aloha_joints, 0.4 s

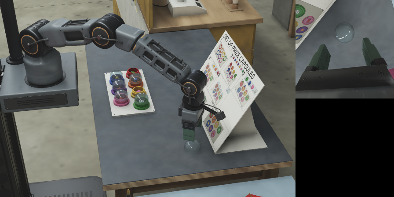R joints 35 67 51 0 62 -6, 566 -353 75, 0 0 -100, -49 -87 0, 75. Torso joints 583. Base. Camera 245 -1666 1084, 11 83 -55, 99 -14 -2
[0.610, 1.170, 0.886, 0.005, 1.083, -0.099, 0.79, 0.583, 0.000, 0.000, 0.000]

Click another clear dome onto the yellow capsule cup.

[0.609, 1.236, 0.862, 0.005, 1.040, -0.098, 0.79, 0.583, 0.000, 0.000, 0.000]
